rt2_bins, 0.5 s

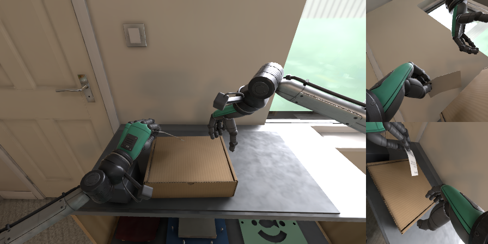R 532 -89 987, -12 -8 -99, 84 53 -14, 66, tips 15 6 124, 21 87 125, 4 87 125, -13 88 122, -27 88 109. L 558 122 993, 86 -23 -45, -39 27 -88, 0, tips 15 -42 123, 21 -55 125, 4 -52 125, -12 -49 122, -27 -50 109. Base. Camera 155 6 1301, 83 6 -55, 6 -100 -1

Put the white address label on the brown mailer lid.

0 128 128 128 128 128 128 81 128 128 128 128 128 128 128 128 128 128 128 128 128 128 128 128 76 94 135 145 142 254 128 128 128 128 128 128 128 128 128 128 128 128 128 128 128 128 128 128
